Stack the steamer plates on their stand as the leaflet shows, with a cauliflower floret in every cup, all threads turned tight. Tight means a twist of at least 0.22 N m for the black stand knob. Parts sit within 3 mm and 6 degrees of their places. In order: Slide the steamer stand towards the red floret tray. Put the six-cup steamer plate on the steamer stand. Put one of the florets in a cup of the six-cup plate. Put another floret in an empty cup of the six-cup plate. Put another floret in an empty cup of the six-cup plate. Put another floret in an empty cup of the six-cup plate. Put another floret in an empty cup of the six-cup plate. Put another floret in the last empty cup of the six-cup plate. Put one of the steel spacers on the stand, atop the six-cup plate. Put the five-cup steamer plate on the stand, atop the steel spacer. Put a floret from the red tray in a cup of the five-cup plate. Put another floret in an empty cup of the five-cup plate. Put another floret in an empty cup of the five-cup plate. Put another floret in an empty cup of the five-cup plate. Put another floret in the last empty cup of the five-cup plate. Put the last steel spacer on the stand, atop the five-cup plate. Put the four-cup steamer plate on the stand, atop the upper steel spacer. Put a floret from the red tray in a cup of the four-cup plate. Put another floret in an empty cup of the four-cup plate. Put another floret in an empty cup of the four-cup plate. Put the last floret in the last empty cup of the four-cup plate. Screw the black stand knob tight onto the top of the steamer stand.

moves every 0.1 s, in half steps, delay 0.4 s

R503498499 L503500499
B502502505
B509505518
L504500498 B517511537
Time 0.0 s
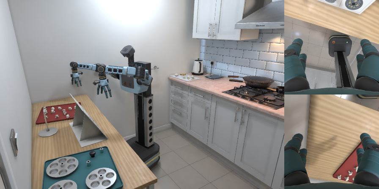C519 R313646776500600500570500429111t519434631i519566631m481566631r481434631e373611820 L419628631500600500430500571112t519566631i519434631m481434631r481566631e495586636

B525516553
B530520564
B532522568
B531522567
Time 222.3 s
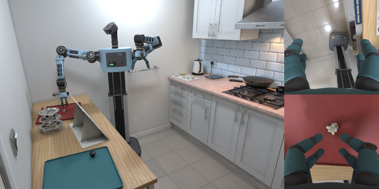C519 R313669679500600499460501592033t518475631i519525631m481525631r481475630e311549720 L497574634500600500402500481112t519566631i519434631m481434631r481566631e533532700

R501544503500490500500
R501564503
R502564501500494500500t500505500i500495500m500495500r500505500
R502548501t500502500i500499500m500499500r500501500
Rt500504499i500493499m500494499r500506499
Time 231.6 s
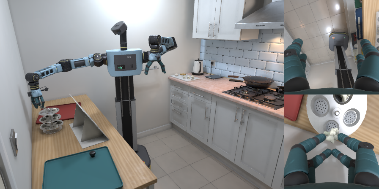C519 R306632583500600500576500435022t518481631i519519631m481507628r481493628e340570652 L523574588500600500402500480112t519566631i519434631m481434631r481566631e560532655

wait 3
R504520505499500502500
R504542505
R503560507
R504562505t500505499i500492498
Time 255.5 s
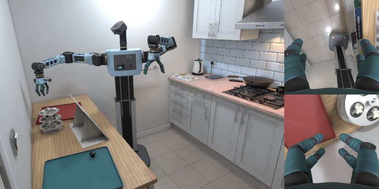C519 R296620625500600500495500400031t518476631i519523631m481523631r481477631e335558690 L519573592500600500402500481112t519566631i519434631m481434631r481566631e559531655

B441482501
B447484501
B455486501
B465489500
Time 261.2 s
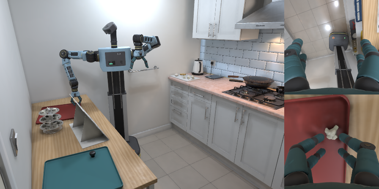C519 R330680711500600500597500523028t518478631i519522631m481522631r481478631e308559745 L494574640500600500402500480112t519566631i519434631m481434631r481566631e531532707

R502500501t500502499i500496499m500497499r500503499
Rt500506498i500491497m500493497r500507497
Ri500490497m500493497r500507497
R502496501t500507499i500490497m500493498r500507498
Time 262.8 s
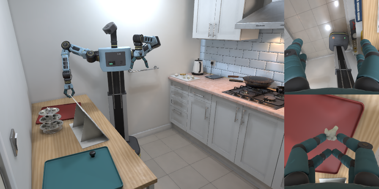C519 R316654702500600501584500554018t518483631i519517631m481508628r481493628e313540749 L494574641500600500402500480112t519566631i519434631m481434631r481566631e531532707

R426404448498440499500
R445428461498456499500
R468456476498472499500
R485476490
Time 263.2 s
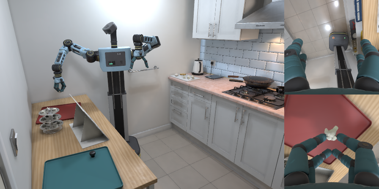C519 R301634691500600501555500583018t518483631i519517631m481508628r481493628e316537753 L494574641500600500402500480112t519566631i519434631m481434631r481566631e531532707

R497488498499494502500
hold
R501498503
hold
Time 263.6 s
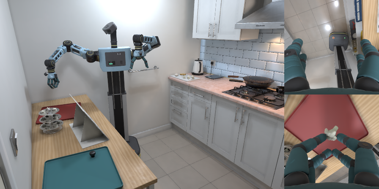C519 R292624685501600500534500594018t518483631i519517631m481508628r481493628e315538752 L494574641500600500402500480112t519566631i519434631m481434631r481566631e531532707

hold
B504501500
B510503500
B518506500
B526508500
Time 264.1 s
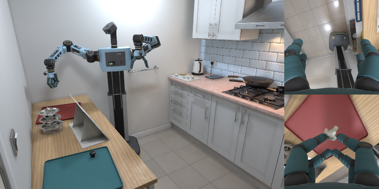C519 R292623685500600500533500594018t518483631i519517631m481508628r481493628e315538752 L494574641500600500402500480112t519566631i519434631m481434631r481566631e531532707

B533510500
B540512500
B545514500
B550515500
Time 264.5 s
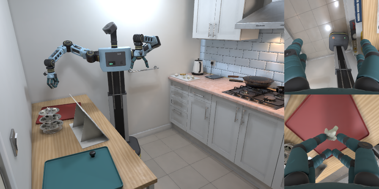C519 R293623682500600499533500594018t518483631i519517631m481508628r481493628e316538748 L495573638500600500402500480112t519566631i519434631m481434631r481566631e533532703

B554516500
B558517500
B561519500
B563519500
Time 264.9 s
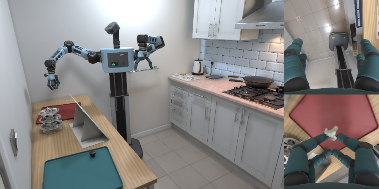C519 R300623670500600500533500594018t518483631i519517631m481508628r481493628e324538734 L502573626500600500402500480112t519566631i519434631m481434631r481566631e540532689

B563519500
B562519500
B560519500
B558518500
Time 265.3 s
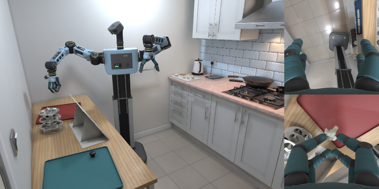C519 R312623646500600500533500594018t518483631i519517631m481508628r481493628e335538713 L515573602500600500402500480112t519566631i519434631m481434631r481566631e552532668

B555516500
B550515500
B545514500
B539512500
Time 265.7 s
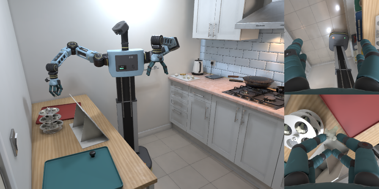C519 R325623622500600500533500594018t518483631i519517631m481508628r481493628e348538690 L528574578500600500402500480112t519566631i519434631m481434631r481566631e564532645

B533510500
B525507500
B518505500
B510503500
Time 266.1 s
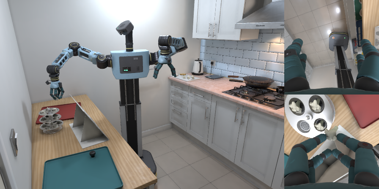C519 R335623603500600500533500594018t518483631i519517631m481508628r481493628e358538670 L538574559500600500402500480112t519566631i519434631m481434631r481566631e575531625

hold
hold
hold
hold
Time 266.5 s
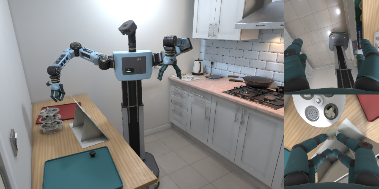C519 R341623593500600500533500594018t518483631i519517631m481508628r481493628e364538660 L544574548500600500402500480112t519566631i519434631m481434631r481566631e580531615

R504498498
hold
hold
hold
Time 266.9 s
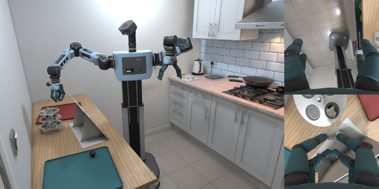C519 R341623593500600500533500594018t518483631i519517631m481508628r481493628e364538659 L543573549500600500402500480112t519566631i519434631m481434631r481566631e581531614

Ri500489496
hold
hold
hold
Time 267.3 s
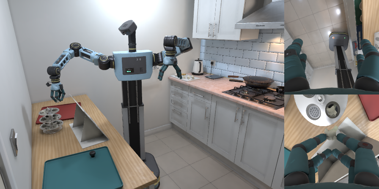C519 R341623592500600500533500594018t518483631i519517631m481508628r481493628e364538659 L544574548500600500402500480112t519566631i519434631m481434631r481566631e580532614

R490508493500492500500
R474518485500484500500
R452534471500470500500
R437544458499460502500
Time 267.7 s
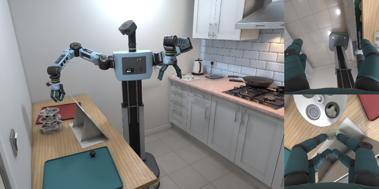C519 R341623592500600500533500594018t518483631i519517631m481508628r481493628e364538659 L544574548500600500402500480112t519566631i519434631m481434631r481566631e580532614

R437544458499460502500
R448536466499466502500
R468520479
hold
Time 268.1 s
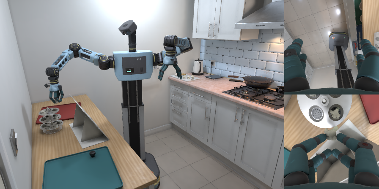C519 R338625590500600500526500596018t518483631i519517631m481508628r481493628e362540656 L544574548500600500402500480112t519566631i519434631m481434631r481566631e580532614

R496500499499496502500
hold
R501500503
hold
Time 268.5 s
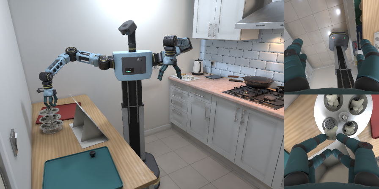C519 R329632584501600500508500600018t518483631i519517631m481508628r481493628e359546648 L543574548500600500402500480112t519566631i519434631m481434631r481566631e580532614

R502504501
R503520502
R503540502499498502500
R503556502
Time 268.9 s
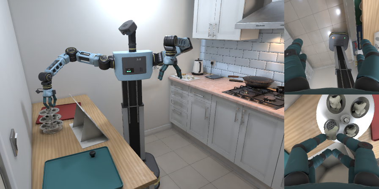C519 R328632583500600500506500600018t518483631i519517631m481508628r481493628e359547647 L544574548500600500402500480112t519566631i519434631m481434631r481566631e580532614

R503560502t500504499i500492498
R503546502t500501500i500497499
R502526504500500500500t500499500i500501500m500501500r500499500
Rt500497500i500503500m500503500r500496500
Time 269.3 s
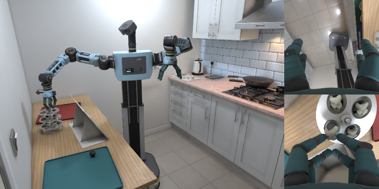C519 R329635583500600500506500600018t518483631i519517631m481508628r481493628e358547646 L544574548500600500402500480112t519566631i519434631m481434631r481566631e580532614

Rt500495500i500505500m500506501r500494501
Rt500494500i500506500m500511502r500489502
Rt500498500i500503500m500511502r500489502
Rm500509502r500491502
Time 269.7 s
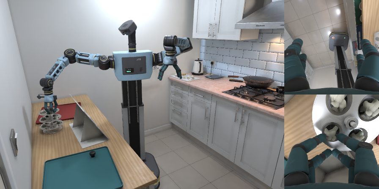C519 R329643583500600500505500600020t518482631i519518631m481508628r481493628e357549643 L544574548500600500402500480112t519566631i519434631m481434631r481566631e580532614

R502494501t500501500m500506501r500494501
R502476501
R502456501e503494517
R502440504
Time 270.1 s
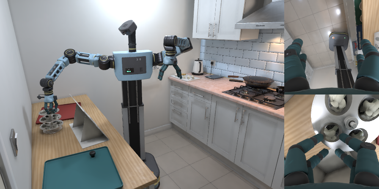C519 R329643583500600500505500600031t518476631i519523631m481517630r481483630e357549643 L544574548500600500402500480112t519566631i519434631m481434631r481566631e580532614

R502438504r500499500
R502452504
hold
hold
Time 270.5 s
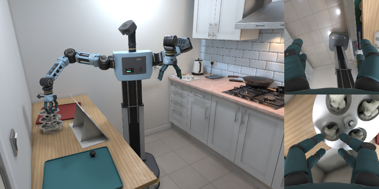C519 R329641583500600500505500600030t518477631i519523631m481522631r481478631e358549644 L544574548500600500402500480112t519566631i519434631m481434631r481566631e580532614

hold
R501498503
hold
hold
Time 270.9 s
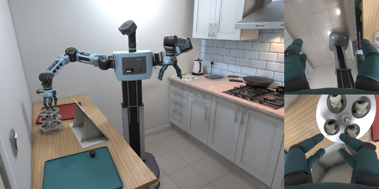C519 R329633583500600500505500600030t518477631i519523631m481522631r481477631e358547647 L544574548500600500402500480112t519566631i519434631m481434631r481566631e580532614

hold
hold
R502498504
hold
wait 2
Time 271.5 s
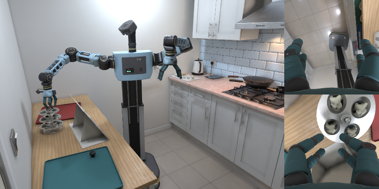C519 R329632583500600500505500600030t518477631i519523631m481522631r481477631e359547647 L544574548500600500402500480112t519566631i519434631m481434631r481566631e580532614

B503501500
B509503500
B515505500
R505498496 B522506500
B528508500
B534510500
B539512500
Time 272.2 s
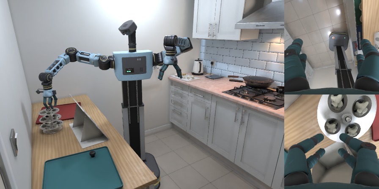C519 R329632582500600499505501600030t518477631i519523631m481522631r481477631e359547646 L544573547500600500402500481112t519566631i519434631m481434631r481566631e581532613

B545513500
B549515500
B553516500
B556517500
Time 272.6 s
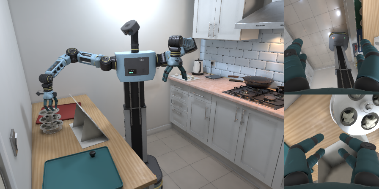C519 R336632570500600500505500600030t518477631i519523631m481522631r481477631e364547636 L550574535500600500402500480112t519566631i519434631m481434631r481566631e586532603

B559518500
B561519500
B563519500
B564519500
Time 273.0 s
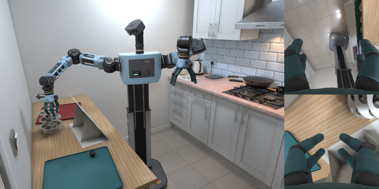C519 R346632552500600500505500600030t518477631i519523631m481522631r481477631e374547618 L560574516500600500402500480112t519566631i519434631m481434631r481566631e596532585

B564519500
B563519500
B561519500
B559518500
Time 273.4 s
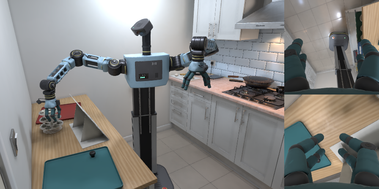C519 R358632528500600500505500600030t518477631i519523631m481522631r481477631e386547595 L573574493500600500402500480112t519566631i519434631m481434631r481566631e608532562

B556517500
B553516500
B549515500
B545513500
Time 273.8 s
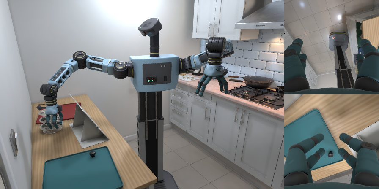C519 R371632505500600500505500600030t518477631i519523631m481522631r481477631e399547572 L586574469500600500402500480112t519566631i519434631m481434631r481566631e621532539

B540512500
B534510500
B528509500
B522507501
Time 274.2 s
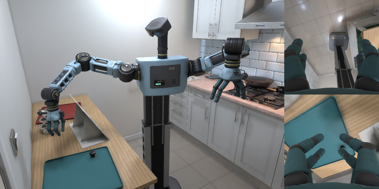C519 R381632485500600500505500600030t518477631i519523631m481522631r481477631e410547552 L596574450500600500402500480112t519566631i519434631m481434631r481566631e632532519

B516505500
B510503500
hold
hold
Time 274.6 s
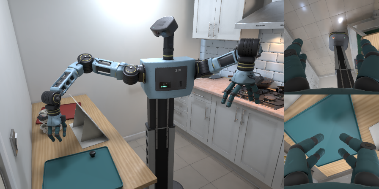C519 R387632474500600500505500600030t518477631i519523631m481522631r481477631e417547538 L602574438500600500402500480112t519566631i519434631m481434631r481566631e639531505

hold
hold
hold
hold
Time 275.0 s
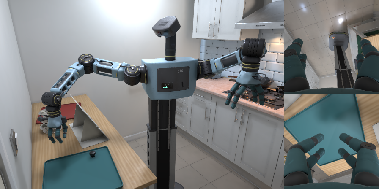C519 R390632469500600500505500600030t518477631i519523631m481522631r481477631e419547534 L605574434500600500402500480112t519566631i519434631m481434631r481566631e641531501

R512510511500492500500t500498500i500502500m500503500r500498500
R524524526500482500500
R544546546500466500500
R561564563500454500500
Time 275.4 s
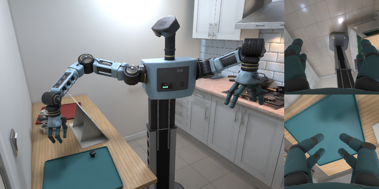C519 R389632470500600500505500600030t518477631i519523631m481522631r481477631e419547534 L604574435500600500402500480112t519566631i519434631m481434631r481566631e641532501

R576582577500442500500
R588592585500434500500
R591598590498430499500e507494522
R593598591498428499500e504498512
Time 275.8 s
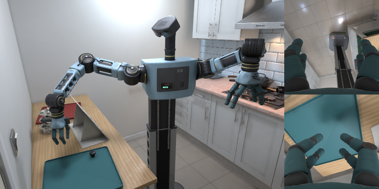C519 R393637473500600500494500600034t518475631i519525631m481525631r481475631e420546536 L604574435500600500402500480112t519566631i519434631m481434631r481566631e641532501

R590594589499432497500e499504502
R585586581501436498500e494506487
R571570567501448498500e492510483
R553552550500462500500
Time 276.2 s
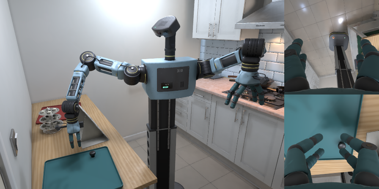C519 R406651486499600500461500592034t518475631i519525631m481525631r481475631e421544540 L604574435500600500402500480112t519566631i519434631m481434631r481566631e641532501

R532530531500478500500
hold
hold
hold
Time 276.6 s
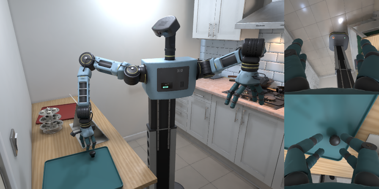C519 R418665498500600500433500574034t518475631i519525631m481525631r481475631e421545539 L604574435500600500402500480112t519566631i519434631m481434631r481566631e641532501

hold
hold
hold
hold
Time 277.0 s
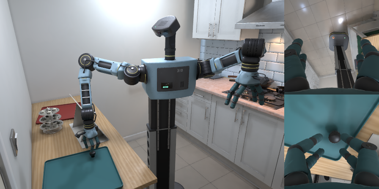C519 R421668500500600500428500569034t518475631i519525631m481525631r481475631e420546538 L604574435500600500402500480112t519566631i519434631m481434631r481566631e641531501

hold
R502500501
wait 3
R496518509500498500500
R493538517
R492558519
R497564512500498500500t500506500i500494500m500495500r500506500
R498548506t500512500i500488500m500489500r500512500
R501528503t500512500i500488500m500489500
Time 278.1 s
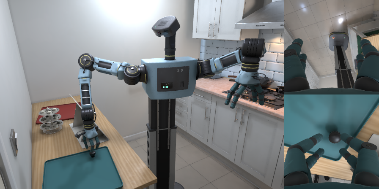C519 R421668500500600500428500569034t518475631i519525631m481525631r481475631e420546537 L604574435500600500402500480112t519566631i519434631m481434631r481566631e641531501

Rt500501500i500498500m500498500r500502500
Rt500504498i500493497m500493497r500507497
Rt500507497i500488495m500488495r500512495
R501496503t500506498i500490497m500490497r500510497
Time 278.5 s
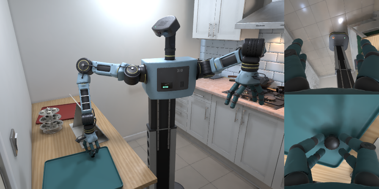C519 R420677502500600500427500569024t518480631i519521631m481522631r481480631e418552531 L604574435500600500402500480112t519566631i519434631m481434631r481566631e641531501

R501476503t500505498i500491496m500491497r500510496
R495450504t500505498i500491496m500491497r500510496
R472418510500492500500e521444555
R443398517500484500500t500506498i500490496m500490496r500511496e531432569
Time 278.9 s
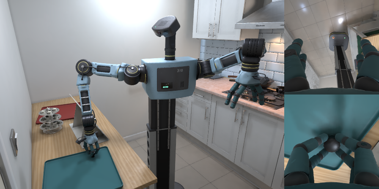C519 R420679502500600500427500568011t518487630i519514630m481515630r481486630e418552530 L605574435500600500402500480112t519566631i519434631m481434631r481566631e641531501

R405390528500474500500t500507497i500488495m500488495r500513495e538440580
R377390536500466500500t500508496i500486494m500487494r500515493e538458583
R359394538498460499500m500486494e535482581
R351398540499458497500r500515493e527502568
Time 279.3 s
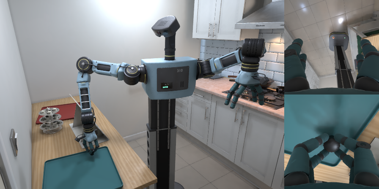C519 R418673503500600500427500568009t519487630i519513630m481514630r481487630e419548534 L604574434500600500402500480112t519566631i519434631m481434631r481566631e641531501

R348400540499456497500i500485493e518516553
R347400542498456499500m500486494
R348398543498456499500
R348400543500456500500
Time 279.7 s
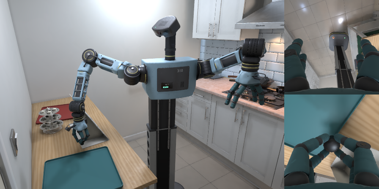C519 R402656507499600501417499556008t519488629i519512630m481513629r481488630e425540547 L604574435500600500402500480112t519566631i519434631m481434631r481566631e641532501

R351402542500458500500
R360408541499460502500
R382422532499468502500
R413440526499474502500
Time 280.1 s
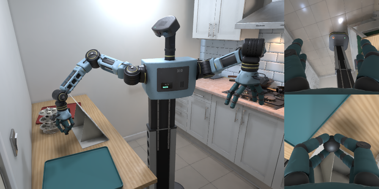C519 R378641513500600500406500535007t519489629i519512629m481513629r481488630e426543554 L604574435500600500402500480112t519566631i519434631m481434631r481566631e641532501

R448462516
hold
hold
Rt499505498i501489495m501489495r501512494
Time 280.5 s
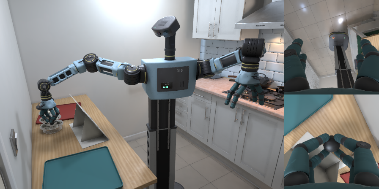C519 R356627519501600500401501514007t519489629i519512629m481513629r481488630e422549548 L604574435500600500402500480112t519566631i519434631m481434631r481566631e641532501

Rt499503500i501491497m501491497r501509497
Rt499503499r501509496
Ri501492497m501492497r501510496
Ri501492497m501492497r501510496 B494498500
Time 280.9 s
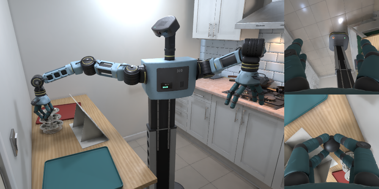C519 R349623521501600500400501508007t519489629i519512629m481513629r481488630e420551543 L604574435500600500402500480112t519566631i519434631m481434631r481566631e641532501

B483495500
B469491499
B458488499
B448485499
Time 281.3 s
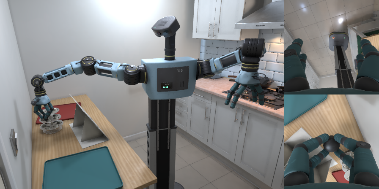C519 R349623521500600500400500508008t519487630i519512630m481513630r481487630e420551543 L604574435500600500402500480112t519566631i519434631m481434631r481566631e641532501

B441482499
B437481499
Ri501492497m501491497r501510496 B435481499
B436481499
